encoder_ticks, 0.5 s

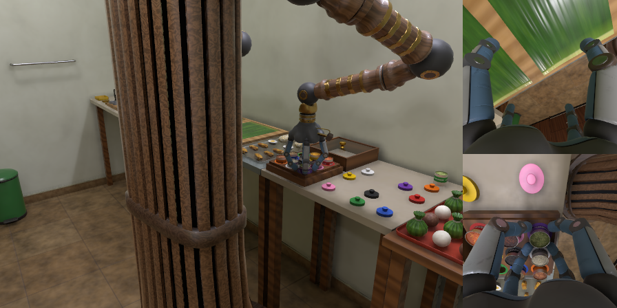R joints 31 66 -121 113 54 -74 -31, 456 -27 61, 0 0 -100, -57 82 0, 52, tips 0 -36 179, 36 0 179, 0 36 179, -36 0 178. L joints 9 67 87 67 -67 -84 13, 617 736 163, 0 0 -100, 0 -100 0, 195, tips 0 110 179, 110 0 179, 0 -110 179, -110 0 179. Torso joints 527. Base. Camera -667 -752 581, 67 67 -34, 70 -71 -2
2404,2802,668,3331,2666,1210,1690,52,0,-36,179,36,0,179,0,36,179,-36,0,178,2150,2805,3033,2813,1287,1093,2199,195,0,110,179,110,0,179,0,-110,179,-110,0,179,527,0,0,2048

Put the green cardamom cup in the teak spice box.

2430,2832,682,3364,2685,1197,1680,49,0,-35,179,35,0,179,0,35,179,-35,0,178,2149,2805,3033,2814,1287,1093,2199,195,0,110,179,110,0,179,0,-110,179,-110,0,179,527,0,0,2048
